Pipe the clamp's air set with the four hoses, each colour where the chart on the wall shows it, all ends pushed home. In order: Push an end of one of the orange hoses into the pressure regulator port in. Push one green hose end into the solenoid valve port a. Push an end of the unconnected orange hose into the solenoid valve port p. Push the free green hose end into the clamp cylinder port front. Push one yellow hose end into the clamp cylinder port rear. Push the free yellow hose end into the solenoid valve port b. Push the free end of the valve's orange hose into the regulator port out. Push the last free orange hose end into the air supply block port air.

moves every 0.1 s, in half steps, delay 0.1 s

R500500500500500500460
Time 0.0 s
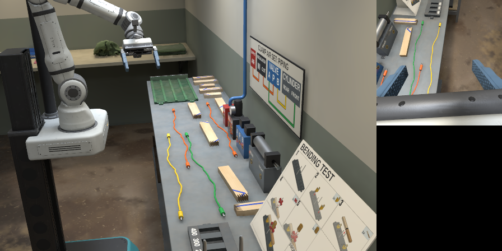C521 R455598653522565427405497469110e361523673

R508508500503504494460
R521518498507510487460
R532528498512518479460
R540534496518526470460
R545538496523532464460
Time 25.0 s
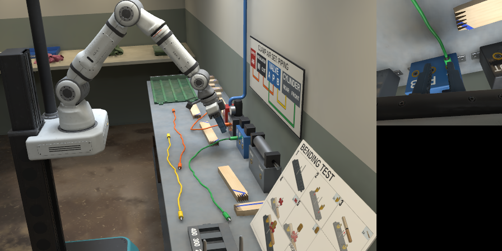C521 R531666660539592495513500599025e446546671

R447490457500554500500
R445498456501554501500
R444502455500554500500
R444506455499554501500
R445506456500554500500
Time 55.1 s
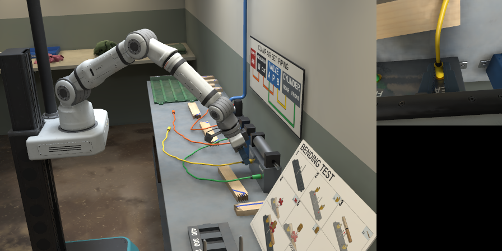C521 R549678609540592505487500599013e458571640

R497498500500500500500
hold
hold
hold
R500498500
hold
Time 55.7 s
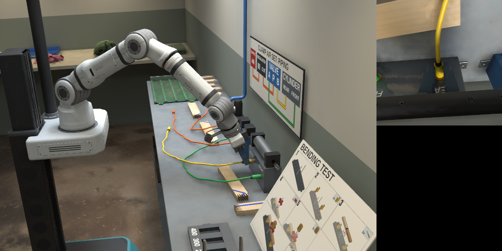C521 R549678609540592505487500599013e458572640

hold
hold
R500498500500500500512
hold
hold
hold
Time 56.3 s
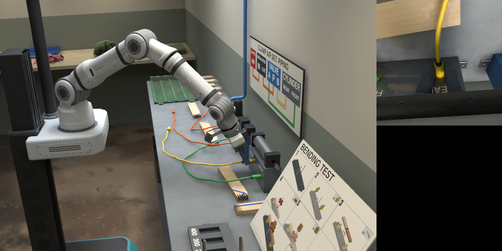C521 R549678609540592505487500599023e458572640

R494496500
R482478499
R469456501501496501500
R457438517501488501500
R446438539500480500500
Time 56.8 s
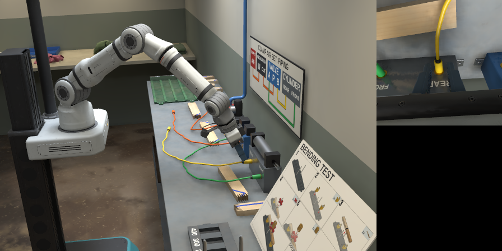C521 R544672609539592506485500599025e455567641

R435452571500472500500
R429472595499466501500
R429490609499464501500
R429500615501462501500
R429502615501462501500
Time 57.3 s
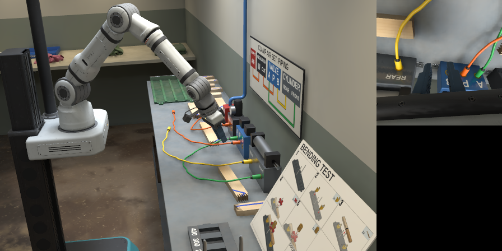C521 R527663632536592516458501591025e443549650

R430502613501464501500
R429502615501464501500
R429504615501462501500
R429504615500462500500
R430502613500462500500
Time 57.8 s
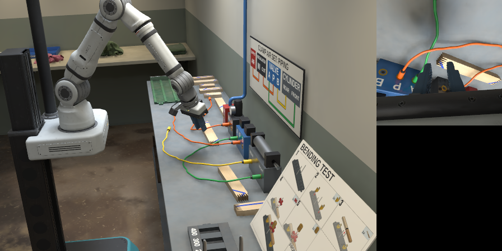C521 R506664666527592528427501569025e433538665

R429502612501462501500
R428502613501462501500
R428502613501464501500
R429504612501464501500
R430510610501464501500
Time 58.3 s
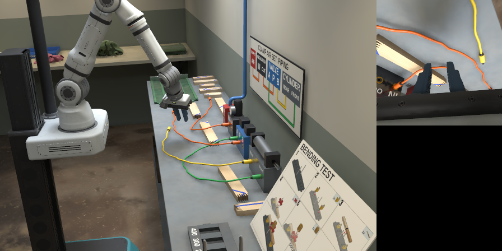C521 R488665694517592535410500543025e428534675

R434520606500464500500
R444534590500468500500
R455546570501474501500
R470550546501482501500
R484542526501490501500
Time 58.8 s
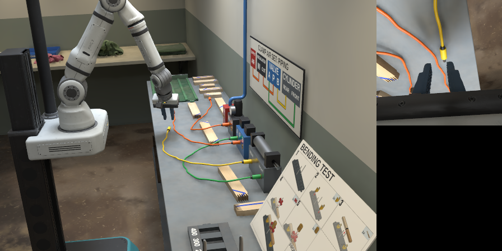C521 R473673717506592538401500516025e429535687

R492522511
hold
R500500500
hold
hold
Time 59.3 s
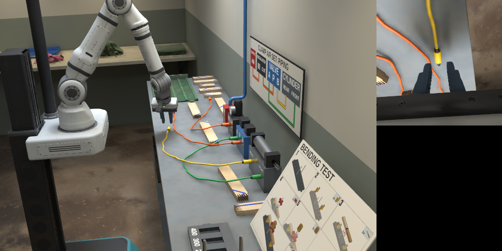C521 R471677720505592539401500513025e433538690

R500500500500500500497
R500508500
R500520503
R502528504501500499500
R502532504
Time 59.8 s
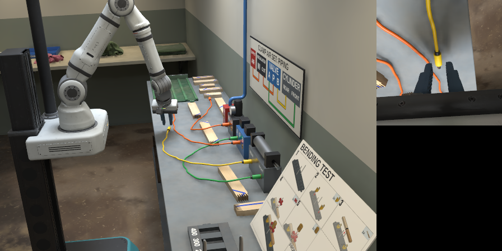C521 R472680720505592539401500513022e435539691

R500532503
R502528504
R502520507
R500512508
R500506506
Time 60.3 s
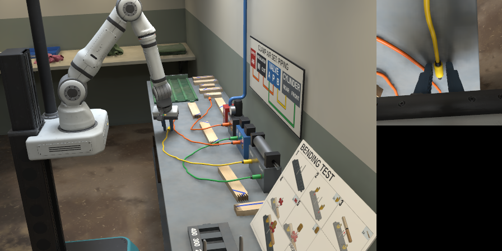C521 R472688721505592539401500513022e442545693

hold
hold
R501502501500500500478
hold
hold
R501502501
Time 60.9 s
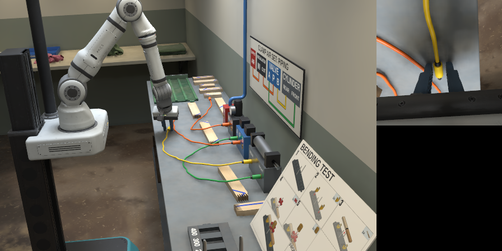C521 R472688722505592539401500513018e443545693

hold
hold
R501490499500502500500
R504470496
R507448487500508500500
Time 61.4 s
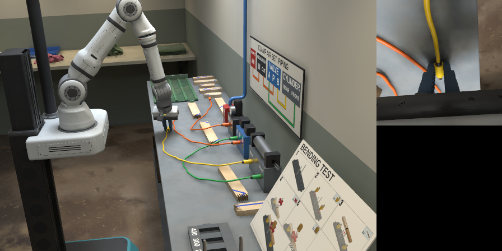C521 R472687722505592539401500513013e442545693

R511430477500516500500
R522420460500522500500
R534420436500528500500
R543428417500532500500
R550444404499536501500
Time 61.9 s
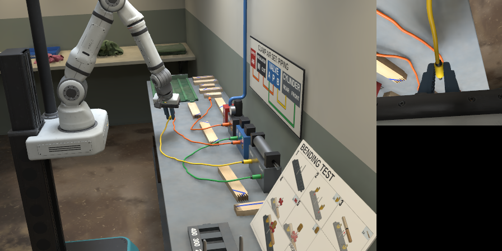C521 R477669713512592538404500529013e427533685

R553456398499536501500
R556462396497534500500
R554462394499534499500
R554462394500536500500
R554462394500536500500
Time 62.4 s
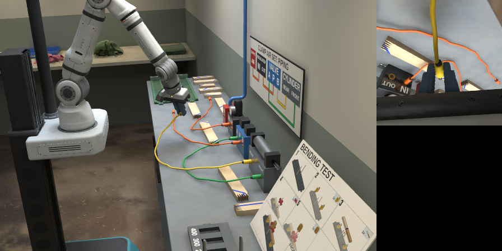C521 R491656685523592532419500558013e420530674

R554464394497534500500
R554466394497534500500
R554466394500536500500
R561478395500536500500
R569498402499534499500
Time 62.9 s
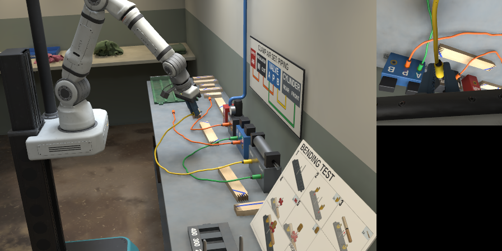C521 R506646656532592523442500582013e421531665

R575532428499534499500
R573570462499536499500
R566594491499534499500
R562600507499532499500
R557592510500528500500
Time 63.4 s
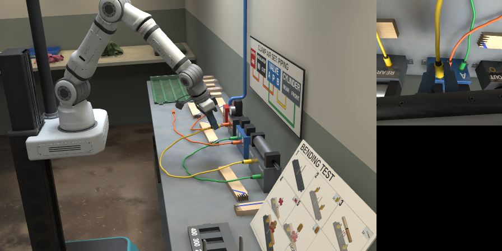C521 R524658640537592511471500596013e437542658

R548578510500520500500
R537560510499510499500
R526542508499504499500
R514526505
hold
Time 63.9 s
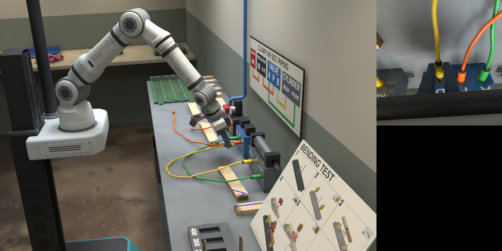C521 R536677642538592505487500599013e452556658

R501502501
hold
hold
R506500500
R513498498
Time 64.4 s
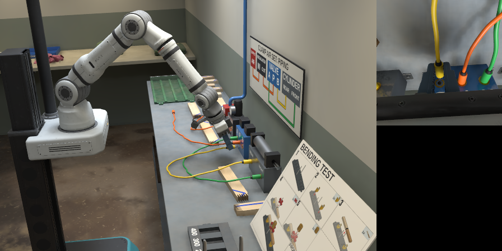C521 R537678642539592505487500599013e453557658

R516500498501500499500
R516500498
R511498500
R511498503
R513500501
